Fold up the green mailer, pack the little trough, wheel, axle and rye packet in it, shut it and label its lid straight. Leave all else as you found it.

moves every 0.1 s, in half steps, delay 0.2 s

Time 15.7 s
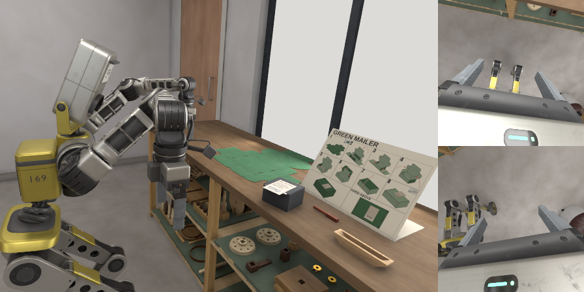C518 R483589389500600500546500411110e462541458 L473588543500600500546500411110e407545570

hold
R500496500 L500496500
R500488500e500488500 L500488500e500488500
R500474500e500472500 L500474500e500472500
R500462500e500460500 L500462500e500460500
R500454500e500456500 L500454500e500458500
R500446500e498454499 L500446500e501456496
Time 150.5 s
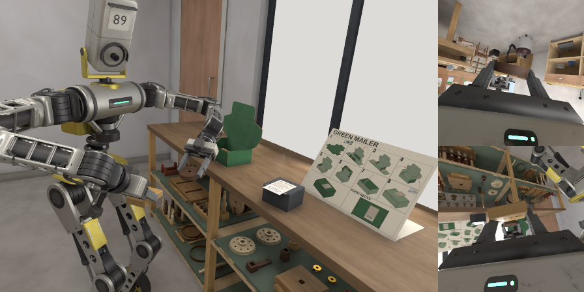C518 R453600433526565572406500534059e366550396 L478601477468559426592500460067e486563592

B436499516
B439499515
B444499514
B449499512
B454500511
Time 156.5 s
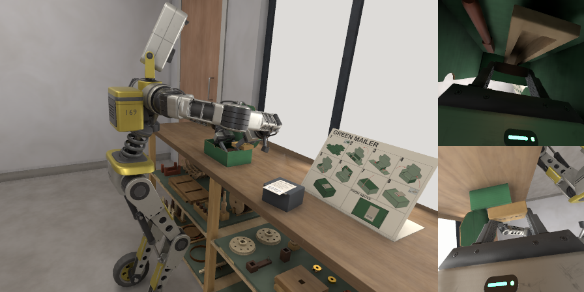C518 R538600563455565562419500441059e521550472 L530626613545555429585500553067e437582671

hold
hold
hold
L498494499
L498456499e499472515
R497500507 L498418506500502500494e497450525
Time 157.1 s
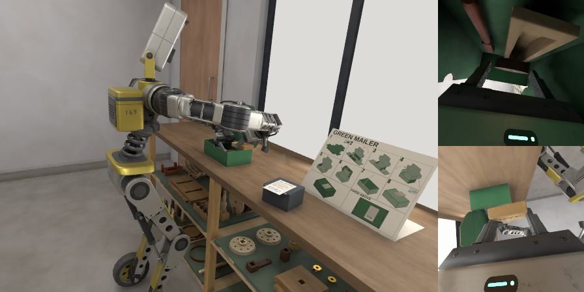C518 R538600563455565562419500441059e521550472 L530626613545555429585500553082e438582671

R487506544 L484410530507504498500
R477512583502502501500 L467428554513508499492
R471514605502504501500 L454448575518512498500
R470514606502504501500 L449462583520514497492
R470514606502504501500e539500577 L448466587523516496500
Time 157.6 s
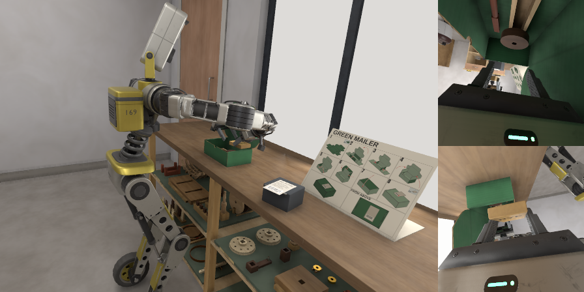C518 R534602575455564562419500442059e525550477 L525608621543559431587496550068e434570677

R473514605502504501500e535498582 L448468587523516496492
R473514605502504501500 L447468589522516498500e454462519
R473514605502504501500 L447468589522514498492
R473514605502504501500 L449468590522514498500
R471516605502504501500 L449468590522514498492
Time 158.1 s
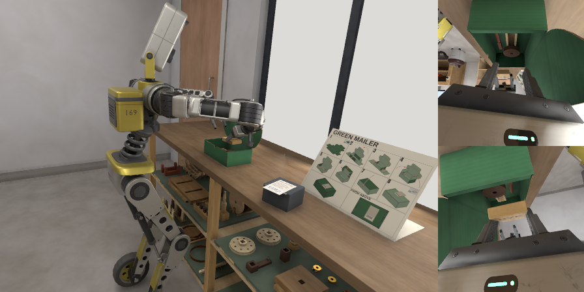C518 R526606604456563564417500444059e535551498 L511598645536571440592484535044e421561684

R472522603502504501500 L449468590522514498500
R475526593502504501500 L452470582522514498500
R486518559 L469482553513510499500
L489492517
R502500501
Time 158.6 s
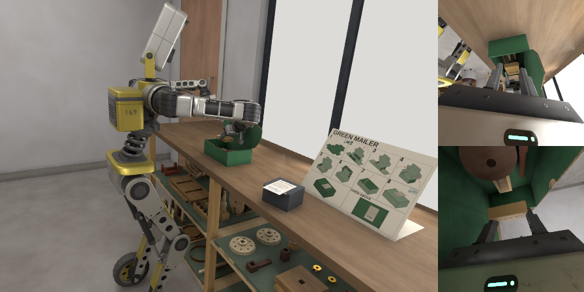C518 R518611630457562566416499446059e537555523 L497590668531581451595475520036e410554687

hold
hold
hold
R500544506
R498584510e491548522
R497580507
